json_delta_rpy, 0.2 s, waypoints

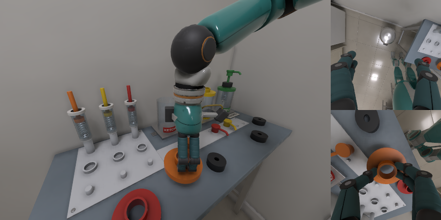R 290 -244 74, -1 0 -100, -72 70 0, 35, tips 0 -25 144, 12 26 146, -12 27 146. L 490 290 369, 0 0 -100, 0 -100 0, 126, tips 0 75 145, 12 -74 147, -12 -74 147. Base. Head -45 24. Camera 174 -65 293, 65 -64 -41, -70 -71 0

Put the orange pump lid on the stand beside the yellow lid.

{"right": {"position": {"x": 23.0, "y": -31.0, "z": 34.7}, "rotation": {"roll": -0.1, "pitch": -0.1, "yaw": 0.0}, "grip": 0.15, "thumb": {"thumb_x": 0.0, "thumb_y": 33.5, "thumb_z": -16.5}, "index": {"index_x": 0.0, "index_y": -28.5, "index_z": -11.0}, "middle": {"middle_x": 0.0, "middle_y": -29.5, "middle_z": -11.0}}, "left": {"position": {"x": -0.2, "y": -0.1, "z": 0.2}}, "base": {"forward": 0.5, "left": 0.4, "turn_left": 0.0}, "head": {"pan": 0.1, "tilt": 0.1}}
